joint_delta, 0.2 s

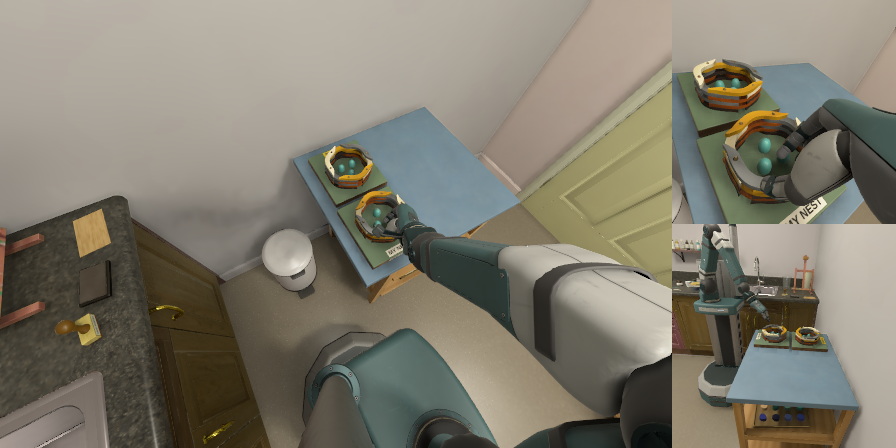R joints -65 14 138 -15 39, 224 436 135, -26 35 -90, 82 57 -2, 15, tips 15 26 125, 15 68 126, 7 44 74. Torso joints 608. Base. Head 62 63. Camera -30 229 740, 21 40 -89, 88 -47 0

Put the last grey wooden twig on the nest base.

R532421495620485501t500500500i500500500m500500500 B500500500
